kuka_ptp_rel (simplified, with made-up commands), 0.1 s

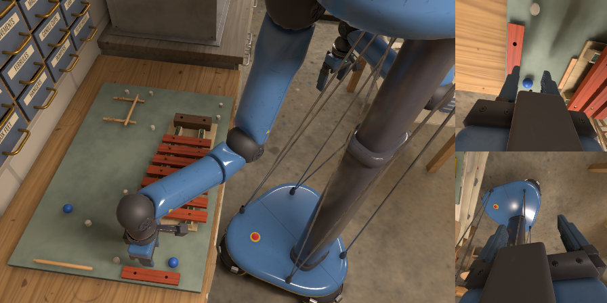R joints 4 -40 142 0 -102 0, 195 -223 127, 0 0 -100, -7 -100 0, 94. L joints 95 8 95 0 -103 -50, 47 620 82, 0 0 -100, 71 -71 1, 42. Torso joints 770. Base. Camera -307 695 930, 46 -41 -79, -62 -79 4

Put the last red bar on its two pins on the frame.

R: PTP_REL {A1 0.18, A2 0.06, A3 -0.04, A4 0.02, A5 -0.03, A6 -0.18}
L: PTP_REL {A1 0.84, A2 1.17, A3 -2.55, A4 -0.11, A5 1.33, A6 -0.59}
